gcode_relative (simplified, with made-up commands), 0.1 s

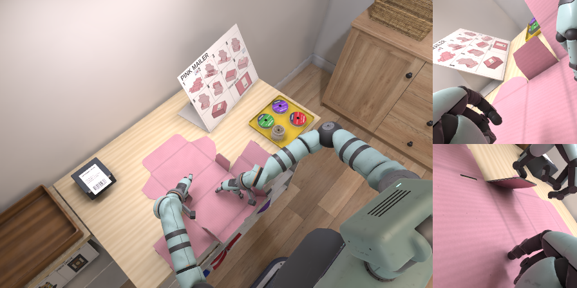R 491 -39 10, 0 0 -100, 88 48 0, 63, tips 13 -12 102, 13 90 103, 5 37 63. L 604 69 58, 13 -23 -97, -48 84 -26, 29, tips 12 -10 91, 13 -68 92, 6 -36 63. Base. Camera 179 330 1131, 39 -38 -84, -72 -69 -2

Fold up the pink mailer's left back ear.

T1 G91 G1 X0.0 Y0.0 Z0.0 A0.0 B0.0 C0.0 S47.5
T2 G91 G1 X-6.6 Y18.7 Z10.9 A-0.5 B-0.5 C0.1 S29.0
T2 M100 (thumb) 0.4 -1.0 0.0
